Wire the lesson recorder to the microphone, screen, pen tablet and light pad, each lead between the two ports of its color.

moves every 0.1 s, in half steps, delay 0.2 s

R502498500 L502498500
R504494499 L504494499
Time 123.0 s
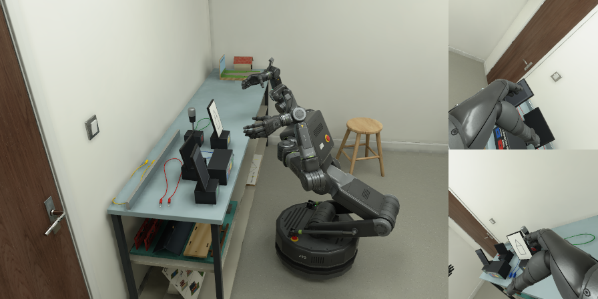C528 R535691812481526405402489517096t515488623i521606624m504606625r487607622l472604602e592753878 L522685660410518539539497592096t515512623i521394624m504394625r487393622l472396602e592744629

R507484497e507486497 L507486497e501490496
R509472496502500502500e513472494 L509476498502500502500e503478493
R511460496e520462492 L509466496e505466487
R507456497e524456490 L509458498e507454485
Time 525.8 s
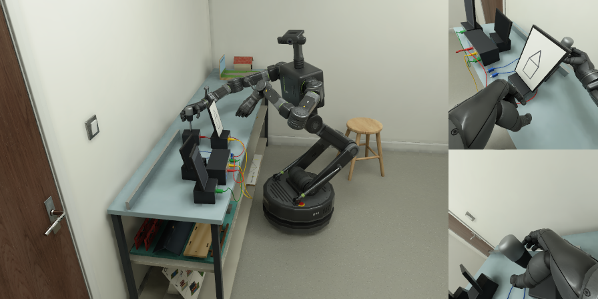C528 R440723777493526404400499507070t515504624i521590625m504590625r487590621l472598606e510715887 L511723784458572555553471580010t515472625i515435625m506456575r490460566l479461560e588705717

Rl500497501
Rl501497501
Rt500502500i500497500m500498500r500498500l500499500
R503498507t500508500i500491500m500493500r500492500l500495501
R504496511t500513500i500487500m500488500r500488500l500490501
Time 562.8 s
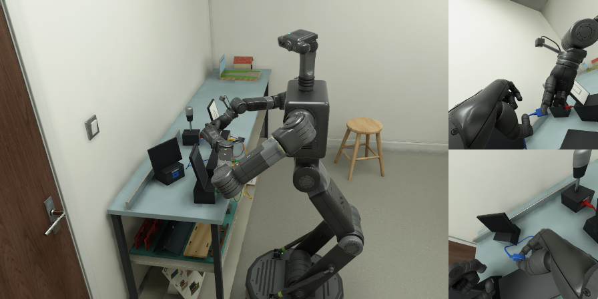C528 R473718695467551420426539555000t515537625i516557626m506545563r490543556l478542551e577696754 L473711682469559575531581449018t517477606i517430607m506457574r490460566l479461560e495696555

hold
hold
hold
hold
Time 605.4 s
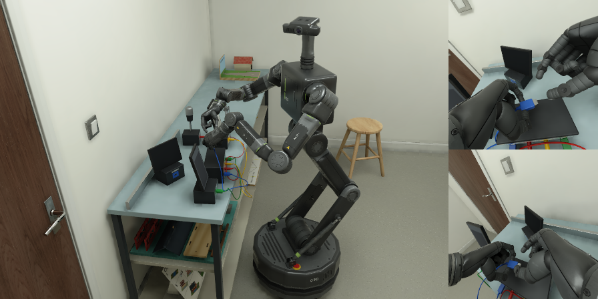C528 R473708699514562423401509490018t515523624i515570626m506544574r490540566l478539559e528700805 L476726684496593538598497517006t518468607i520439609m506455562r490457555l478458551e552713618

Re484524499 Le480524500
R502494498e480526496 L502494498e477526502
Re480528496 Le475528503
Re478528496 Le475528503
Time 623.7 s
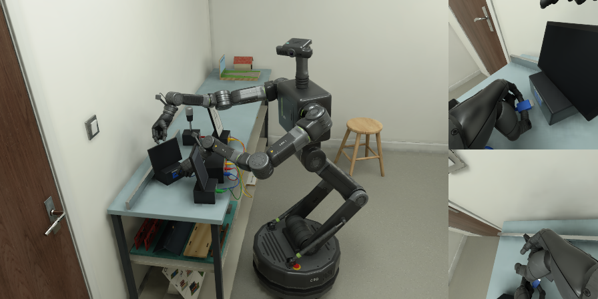C528 R414706669516558420416551520011t515528624i515565625m506543574r490540566l479539559e490688748 L438753666466589530571504571006t518468606i519439609m506455562r490457555l478458550e532715616

R502526502500498502500 L475530491509498498500
R502522502e501508506 L477528491509498498500
R502512500 L484516499
L491504504
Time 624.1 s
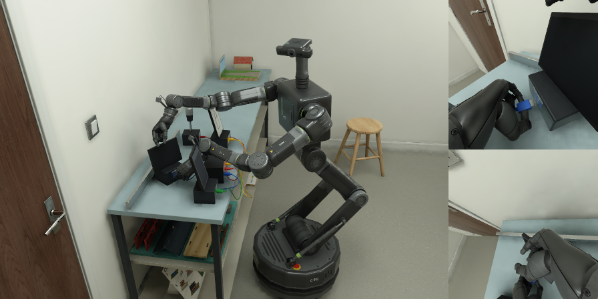C528 R414711669516558420416550519011t515528624i515565625m506543574r490540566l479539559e491690749 L433759664467588534570498572006t518468606i519439609m506455562r490457555l478458550e531716619

L497498506
R504498501 L497496504
R504504501 L497496506
R502510500 L497496506500498500500
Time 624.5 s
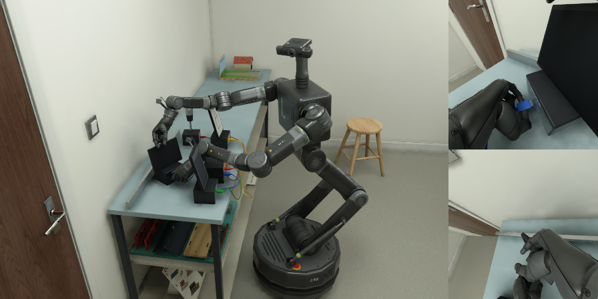C528 R414711669516558420415550519011t515528624i515565625m506543574r490540566l479539559e491690749 L432759665467588535569498572006t518468606i519439609m506455562r490457555l478458550e530716621

R502514500 L499496504
R502516498 L499496504
R504522499 L499494504t502487493i502516491
R504526499 L501494504t502488494i502514492
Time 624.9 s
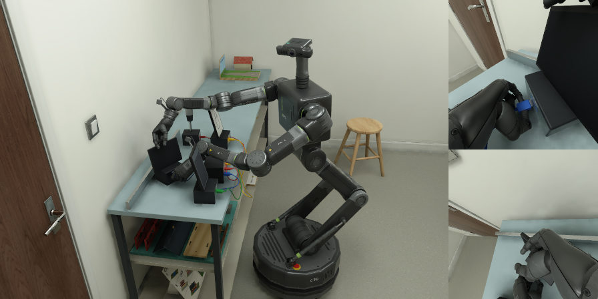C528 R414712670515558420415549519011t515528624i515565625m506543574r490540565l479539559e491691749 L431759666467588534569498573006t518468606i519439609m506455562r490457555l478458550e530716622

R504528499 L501492506t502486492i501517490
R505530497l500501501 L500490508500500502500t502483491i500519488
Rr500502502 L499494506500498502500t503481489i503521486
R507530495l499501502 L497496507t503479487i503523484
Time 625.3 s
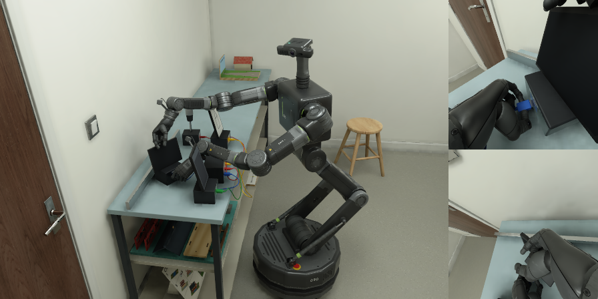C528 R414713670515559421414548520011t515528624i515565625m506543574r490539564l479538558e491691749 L431759666467588534568498573006t518468606i520439609m506455562r490457555l478458550e530715623

L495498505500498500500t504477485i505525482
Rr500502503 L495498505i505524483
Rl500501502
Rr500503503
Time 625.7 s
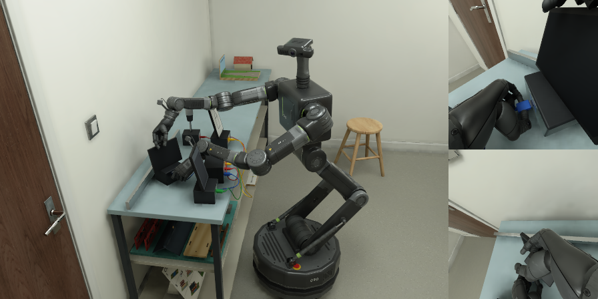C528 R414713670514560421414547520011t515528624i515565625m506543574r490539565l478539559e491691748 L431759666466588533567498574006t518468606i518439608m506455562r490457555l478458550e529716623

Rr500503503
Rr501503503
hold
R505536497r501503504
R505544497 L497496507
R505550497 L496496511502498500500
L493496513502496500500
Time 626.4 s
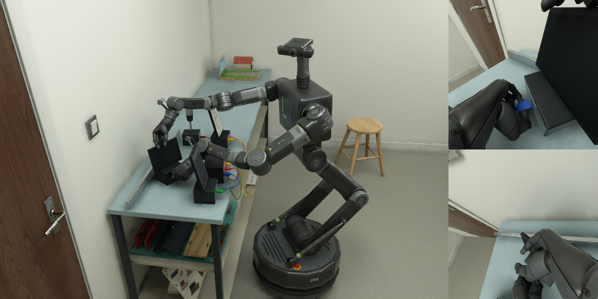C528 R414712669514561422414546520011t515528624i515565625m506543574r490540566l479539560e491691748 L431759666466588533567498574005t518468606i518439608m506455562r490457555l478458550e529716624

L489496516500494500500
Rl501500500 L486494520500492500500
R505548497492502490500r500503504 L485494524500492500500
L483494525502492502500
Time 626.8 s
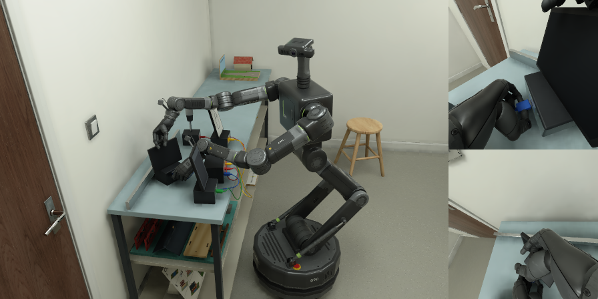C528 R414713669514562422413545521011t515528624i515565625m506543574r490540566l479539560e491691748 L431759667465588531563498577005t518467606i518439608m506455562r490457555l478458550e528715627

R505548495 L482492527502494502500
L483492525500496500500
R507548495l500499500 L484492528500498500500
Rl499499500 Lt505478486
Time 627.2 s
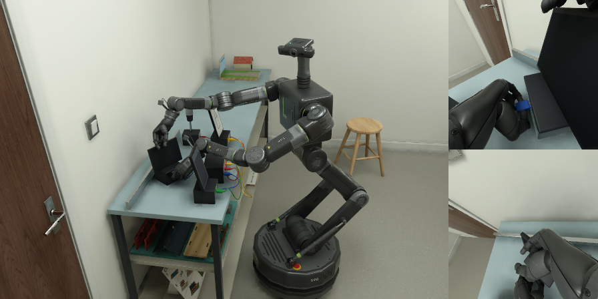C528 R415713669513562423413545521011t515528624i515565625m506543574r490540566l479539560e491691748 L430759668463588529558498581005t516467606i518438608m506455562r490457555l478458550e527715630

hold
R505548495
hold
R505544495l501501500 L490492522t505483491i505521488
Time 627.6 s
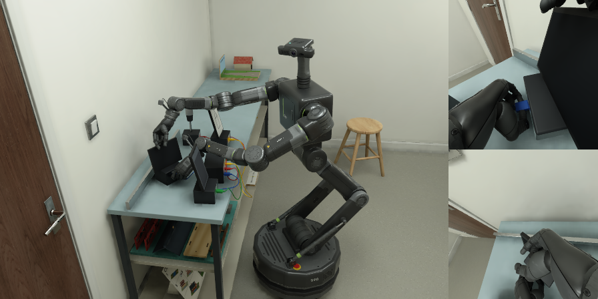C528 R415713669513562423413545521011t515528624i515565625m506543574r490540566l478538560e491691749 L429759668463588529557498582005t514466605i518438608m506455562r490457555l478458550e527715631

R505522497495500495500 L496494511500508502500t502494497i502508497e498492489
R504498499500498500500r501504504 L502496500500514500500t500501500i500501500
R502490500 L504496499500518500500t500502500i500499500
R501484504 L504498501500518500500t500502500
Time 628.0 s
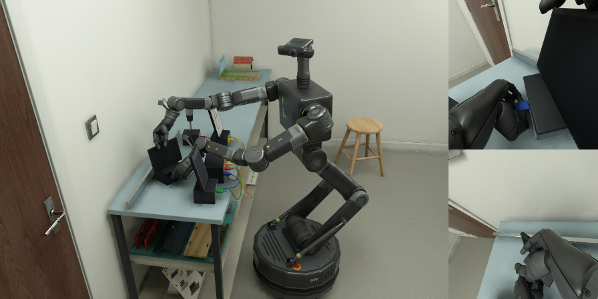C528 R415712669514564424413544522011t515528624i515565625m506543574r490541568l479539560e491690748 L429759668463588530561498579006t514467606i518437609m506455562r490457555l478458550e527714628

R504482503 L504498503500514502500t500502500i500498499
R506484501r499498498 L504498501500510502500t500505500i499496499m500501502r500501502l500501501
Rr499497497 L504498501500506500500t502505501i500496499m500502506r500501504l501503503
Rr499498498 Lt503503501m500502507r500503505l500502503
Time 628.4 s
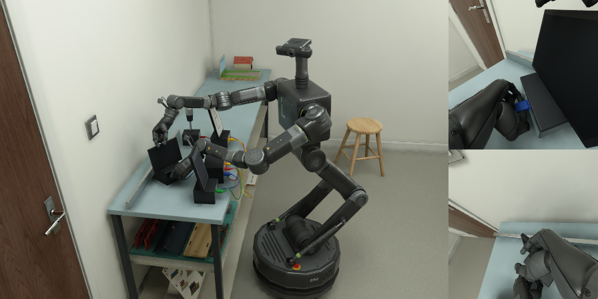C528 R414710670514562423413545521011t515528624i515565625m506543574r491544570l479539560e490690749 L429759669466588534568498573009t514469606i517435609m506455562r490457555l478458550e528715625

Rr500499499 Li500500499m500501507r500502506l501502506
Rr500499499 Li500501500m500499505r500501504
Lm500499506l501500503
Rr500499499 Li500501500r500500502l500500502
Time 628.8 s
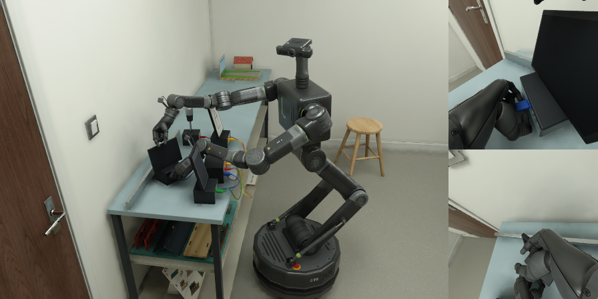C528 R415710669514562423413545521011t515528624i515565625m506543574r490541568l479539560e490690749 L429758668467588534569498572014t517473607i517432608m506457570r490460562l478461556e528714624

Lm500499505r500500502l500500502
R502500500r500500499 Lm500500504r500500502
Lr500500502
hold
hold
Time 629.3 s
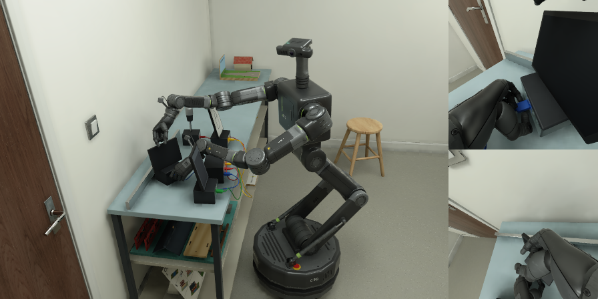C528 R415710669514562423413545521011t515528624i515565625m506543574r490540566l479539560e490690749 L430758668467588534569498572013t517473607i517433608m506457575r490460565l478461559e528714624

Rt500494500i500506500 L502494498m499499502
R504494501t500490500i500510500 L507482497
R504490501 L509464494m500499500
R504484501 L514448489m500500498
R504480499 L517436485
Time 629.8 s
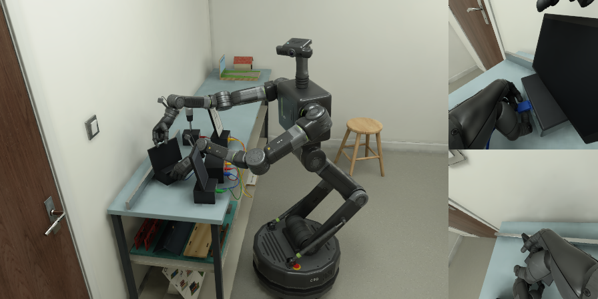C528 R415710669514562423413545521021t515521624i516572625m506543574r490540566l479539560e490690749 L430756668467588534569498572013t517473607i517433608m506456577r490460566l479461559e529714624

R504474501502500500500 L521430486e498474469
R502470513509500498500 L526424511500506498500m500500499e492468480
R499468526517502495500 L530416534501512494500e487464493
R498466530521506496500 L525406541502518492500e483456503
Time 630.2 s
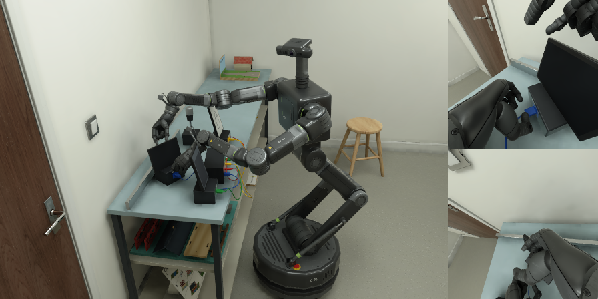C528 R415706670514563423413545521025t515518624i515575625m506543574r490540566l479539560e490688749 L434743665467588534569498572013t517473607i517433608m506456575r490460566l479461559e529711618

R496468530523508498500 L517398530504522491500e482448500
R497474524522508500500 L508396510504524491500
R496482520522508500500 L503396493506526489500
R497490514522508502500 L503404472509528487500
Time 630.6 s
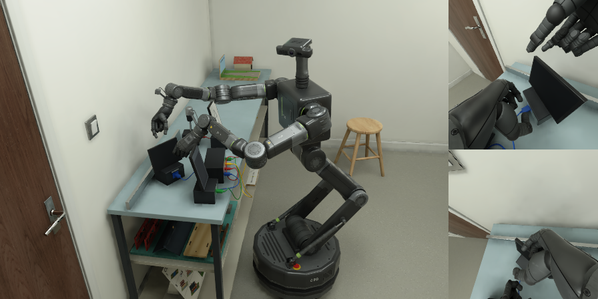C528 R414700676513573433415543531026t515518624i515575625m506543574r490540566l479539560e490679747 L438724673476589540578493562013t517473607i517433608m506456574r490460566l479461559e526702617

R500494512522508502500 L504412458512528488500
R502500513524510503500 L505426442514528489500
R502504511522510504500 L507438434515530487500
R502512509522510504500 L506450426515530487500
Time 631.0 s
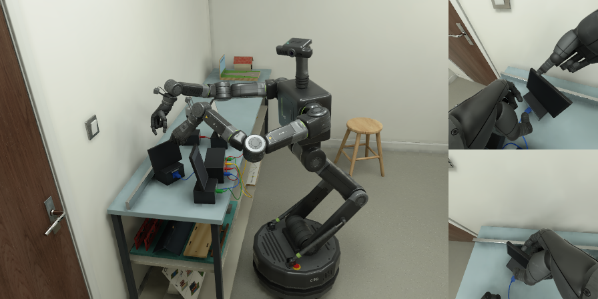C528 R412699680508583444417537542026t515518624i515575625m506543574r490540566l479539560e490674743 L439706667492587549587482546013t517473607i517433608m506456574r490460566l479461559e524692613

R502518511521510506500 L505454422517528487500
R504526511521510506500 L507458414515522487500
R506534511519508506500 L511460412512518488500
R504532509516506503500 L516468428509512494500
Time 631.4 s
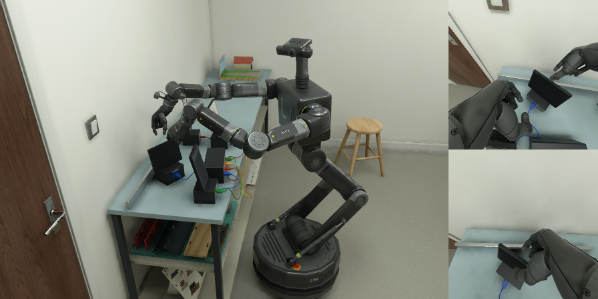C528 R412703683500591459420525554026t515518624i515575625m506543574r490540566l479539560e491673739 L441694649513580559592468523013t517473607i517433608m506456574r490460566l479461559e526684608

R504526509512504502500 L516478448505506497500
R503514507 L511488474
R503504505502502500500 L506494491
L504498503
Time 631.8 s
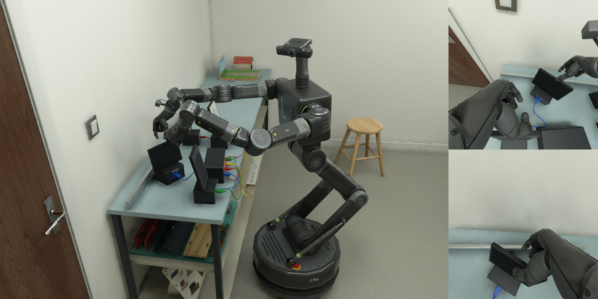C528 R412709684498594467421518558026t515518624i515575625m506543574r490540566l479539560e491675739 L443690638519577562592464516013t517473607i517433608m506456574r490460566l479461559e527680605

hold
hold
hold
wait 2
R503498505
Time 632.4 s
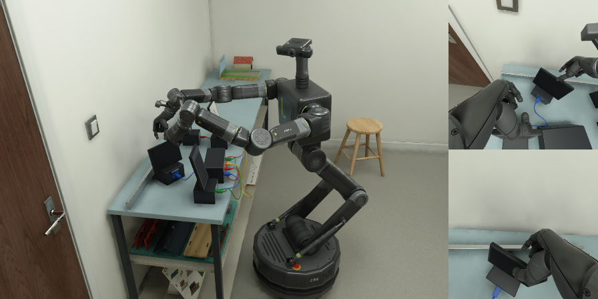C528 R412709684497594467421518559026t515518624i515575625m506543574r490540566l479539560e491675738 L444689638519577561592464516013t517473607i517433608m506456574r490460566l479461559e527680605

hold
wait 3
Rt500497501i500505501m500500504r500500501
Rt500488502i501513502m499504521r500498512l500499504
Rt500477500i503523500m498525542r499509538l500500525
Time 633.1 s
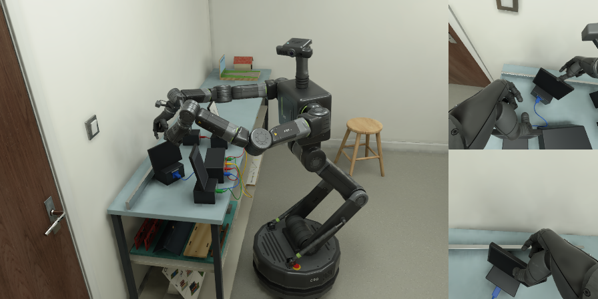C528 R412709685497594467421518559026t515518624i515575625m506543574r490540566l479539560e491676739 L444689638519577561592464516013t517473607i517433608m506456574r490460566l479461559e527680605

Rt500475498i503524498m499548544r495543553l497523545
Rt500481497i504516498m499557528r498567540l492558539
Ri503508498m500534509r499551516l493563516
Rm500519500r501526500
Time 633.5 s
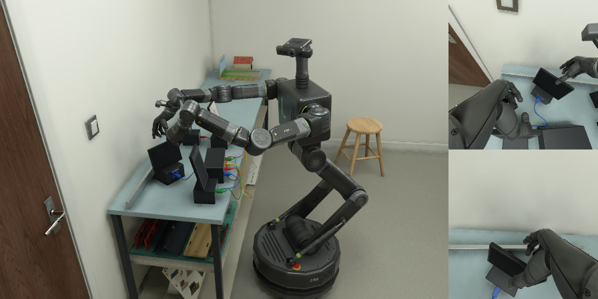C528 R412709685497594467421518559080t515494625i518601625m504577622r488563617l478549598e491676739 L444689638519577561592464516013t517473607i517433608m506456574r490460566l479461559e527680605

Rr500510498l500515494
R502498500t500502501i500498501m500498500r500500499l500499500
R502510498t500505501i500496500m500496499l500498501
R503524494500502500500m500495500r500496500l500499501
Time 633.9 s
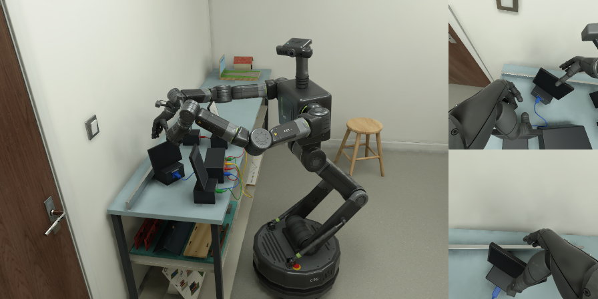C528 R412709685497594467421518559096t515488623i521603625m504605625r487605622l472603603e491676739 L444689638519577561592464516013t517473607i517433608m506456574r490460566l479461559e527680605

R505540493t500507501i500496500m500495500r500495500
R506546491i500495500m500494500r500495500l500499501e501520494
R505548493i500495500r500495500l500496502e501520496
R503542493i500496500m500495500r500495500l500496502
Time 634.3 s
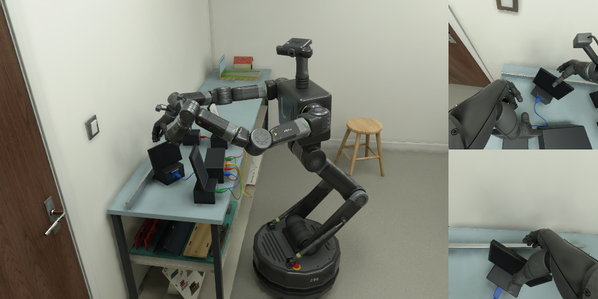C528 R412715683497594467422518560089t515494624i521598625m504597625r488598622l472600604e491678738 L444689638519577561592464516013t517473607i517433608m506456574r490460566l479461559e527680605

R505536493i500496500m500495500r500495500
R505528495i500495500m500495500r500495500l500497501
R505520497t500500499m500495500r500495500l500496502
R502512498t500503499i500496500m500495500r500495500
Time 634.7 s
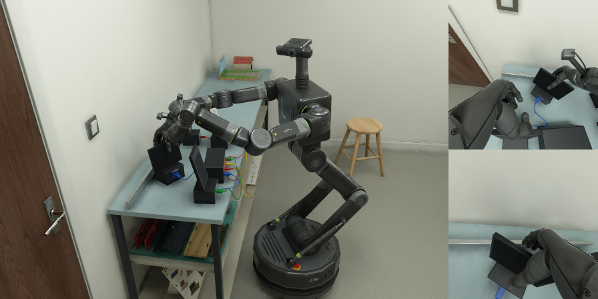C528 R413724681497594467422518560079t515497625i521591625m504591625r488592622l472596606e491682737 L444689638519577561592464516013t517473607i517433608m506456574r490460566l479461559e527680605

R502502500t500504500i500495500m500495500r500495500l500495502
Rt500505500m500495500r500495500l501491501
Rt500506500i500495500m500495500r500495500l501493501
Ri501495500m500495500r500495500l500495500
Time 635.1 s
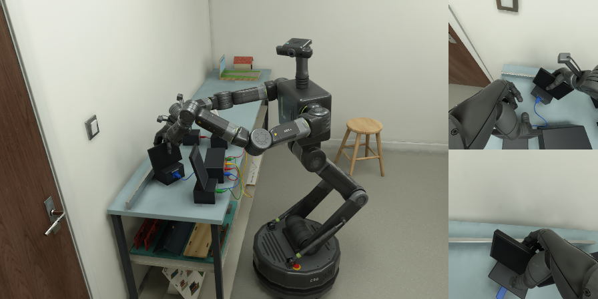C528 R413726681497594467422518560068t515501624i520585625m504584625r488585622l472589609e491684737 L444689638519577561592464516013t517473607i517433608m506456574r490460566l479461559e527680605

Rt500505500i501495500m500495500r500495500l500495500
Rt500505500i500495500m500495500r500495500
Rt500505500i500495500m500495500r500495500l500496500
Rt500505500i500495500m500495500r500495500l500496500
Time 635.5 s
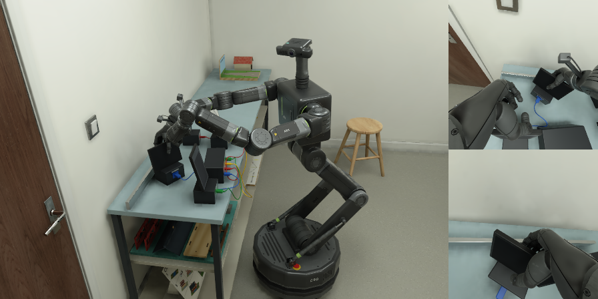C528 R413726681497594467422518560057t515506624i521580625m504579625r488580622l473582609e492684737 L444689638519577561592464516013t517473607i517433608m506456574r490460566l479461559e527680605

Rt500505500i500495500m500495500r500495500l500496500
Rt500505500i500495500m500495500r500495500l500496500
Rt500505500i500495500m500495500r500495500l500495500
Rt500505500i500495500m499495500r500495500l500495500
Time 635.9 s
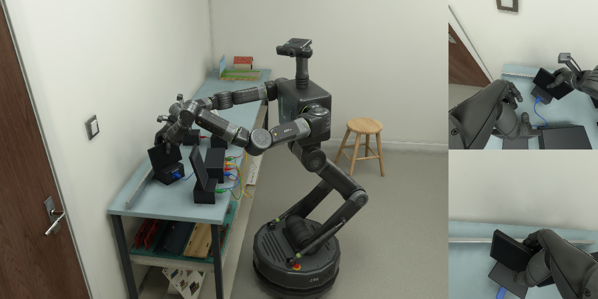C528 R413726681497594467422518560045t515513624i521573625m505572625r488573622l473577609e491684737 L444689638519577561592464516013t517473607i517433608m506456574r490460566l479461559e527680605

Rt500505500i500495500m499495500r500495500l500495500
Rt500505500i500495500m500495500r500495500l500495500
Rt500505500i500495500m500495500r500495500l500495500
Rt500505500i500495500m500495500r500495500l500495500
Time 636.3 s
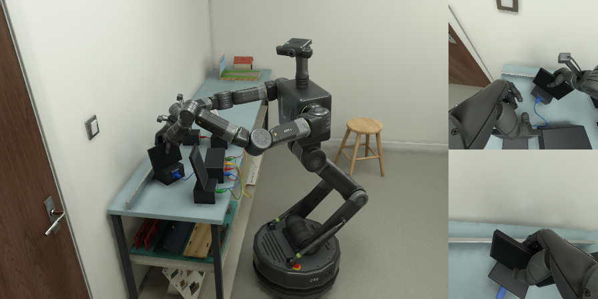C528 R413726681497594467422518560033t515518624i521567626m504566625r488567622l472571609e491684737 L444689638519577561592464516013t517473607i517433608m506456574r490460566l479461559e527680605

Rt500505500i500494500m500495500r500495500l500495500
Rt500505500i500494500m500495500r500495500l500495500
Rt500506500i500498500m500495500r500495500l500495500
Rt500506500i500500499m500500499r500495500l500495500
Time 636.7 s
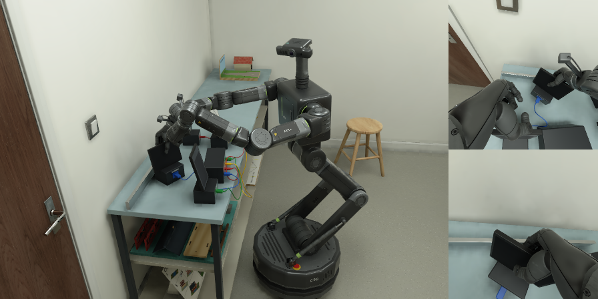C528 R413726681497594467422518560020t515525624i521561626m504559625r488560622l472563609e491684737 L444689638519577561592464516013t517473607i517433608m506456574r490460566l479461559e527680605

Rt500506500m500501500r500495500l500495500
Rt499506500r500495500l500495500
Rt499506500r500500499l500494500
Rt500506500i500501500r500500499
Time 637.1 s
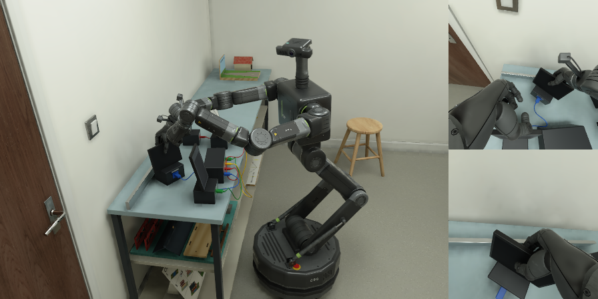C528 R413726681497594467422518560013t515532625i521561625m504560626r487556623l472557609e491684737 L444689638519577561592464516013t517473607i517433608m506456574r490460566l479461559e527680605

Rt500506500
Rt501508497i500497499m500497498r500498499l501502499
Rt503525489i499487496m501492497r501496498
R506498499502502502500t506539477i499479491m501488494r501494497
R509494496505502505500t507542474i499477490m501486494r501493497l500498500
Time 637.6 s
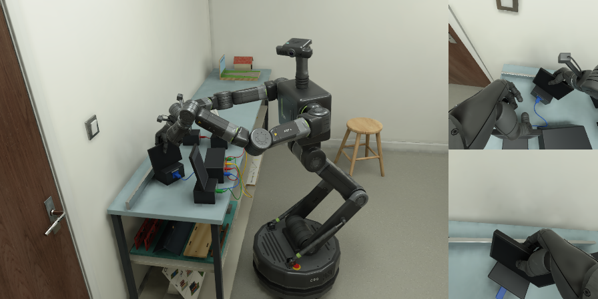C528 R413726681497594467422518560008t515537624i521561625m504559625r487557622l472556609e491684737 L444689638519577561592464516013t517473607i517433608m506456574r490460566l479461559e527680605

R514490491507500507500i498476489m500486493l501498500
R521486484510500510500t506540475l501497499
R527484479510500512500i502475489m501485493
R527484477510500512500
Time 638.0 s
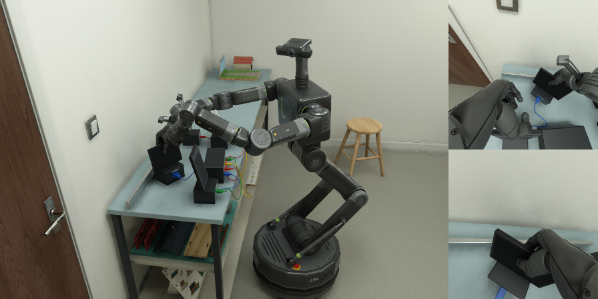C528 R414726680494595471421513560005t516540623i520561625m503559625r487557622l472556609e491684738 L443690638519577561592464516013t517473607i517433608m506456574r490460566l479461559e527680605

R522486480508500510500
R514484489
R509482496
R508478500500500500500
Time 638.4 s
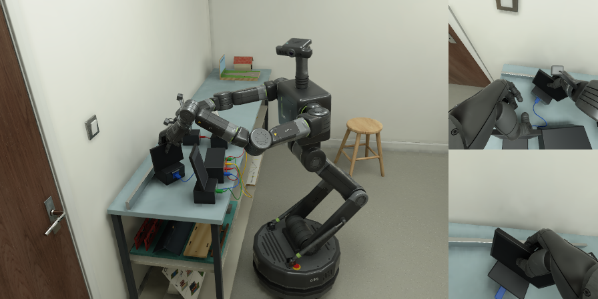C528 R417724677487596477421504561005t516540623i520561625m503559625r488557621l473555609e492684737 L444689638519577561592464516013t517473607i517433608m506456574r490460566l479461559e527680605

R514472501500498502500
R519462506500496502500t504540475
R525458509500492502500
R529458510498490502500t506541473i500476489m501487493
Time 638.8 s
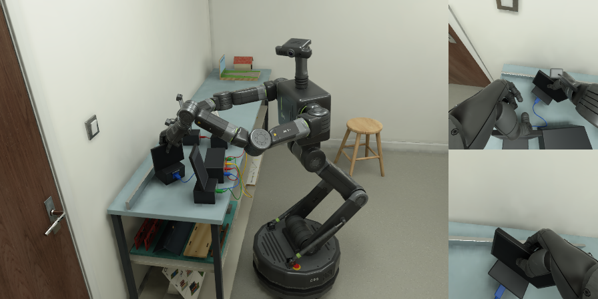C528 R418723676487597478420503560005t516539623i520561625m503558625r488556621l473554608e491684737 L443690638519577561592464516013t517473607i517433608m506456574r490460566l479461559e527680605

R534454513500490500500e496486532
R536460513500490500500e496488532
R538468514500488500500e497494534
R540486512500486498500e498502532
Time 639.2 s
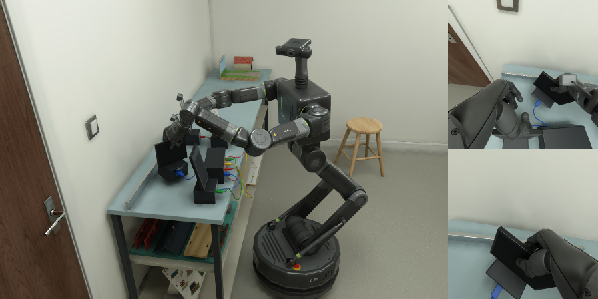C528 R424719678487596477417503555005t517539623i519561625m503558626r488555621l473554608e490683744 L444689638519577561592464516013t517473607i517433608m506456574r490460566l479461559e528680604

R540490512500486500500e499504535
R539490512500488500500e500504533
R536488513500488500500e500504531
R535490511500488498500e501504527
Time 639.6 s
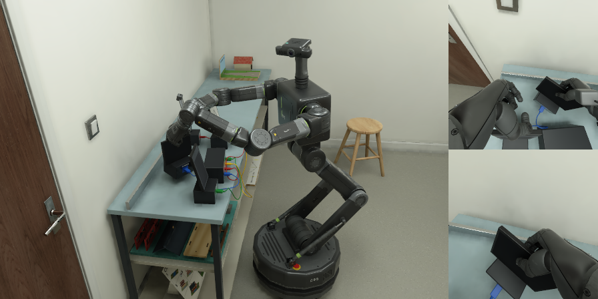C528 R432717680489596476412502547005t517540623i519561625m503558625r488554621l473554608e490684754 L443690638519577561592464516013t517473607i517433608m506456574r490460566l479461559e527680605

R533490510500490498500e502502523
R529494510500492498500e502502519
R523494507500492500500e501502515
R517496505e502502511
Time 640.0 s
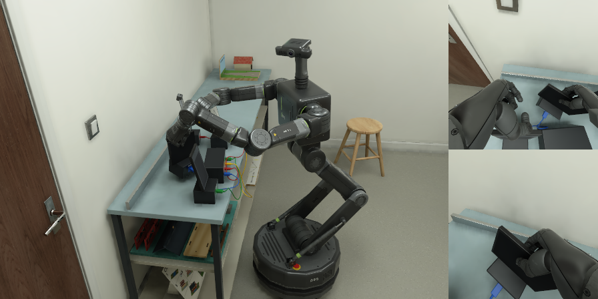C528 R437718682492597475409502541005t517540623i519561625m503558625r488554621l473554608e490686758 L443690638519577561592464516013t517473607i517433608m506456574r490460566l479461559e527680605

R511494504e501502504
Re500498500
R504486503500498498500
hold
